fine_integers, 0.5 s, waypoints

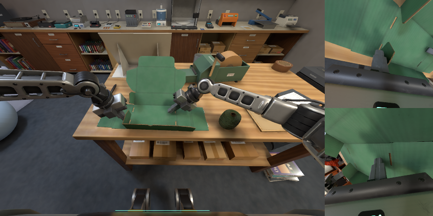R 476 -41 15, 2 66 -75, -1 -75 -66, 0. L 408 174 48, 13 -23 -96, 20 -95 25, 0. Base. Head 0 49. Camera 116 0 442, 66 0 -75, 0 -100 0
47601,-4141,1547,-24247,225,-142,0,40776,17389,4756,28730,3144,1571,0,0,0,0,3,8492

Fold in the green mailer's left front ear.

47575,-4144,271,-24431,263,-58,27,38133,11117,3489,28141,2837,2803,9,2,2,0,-25,8484
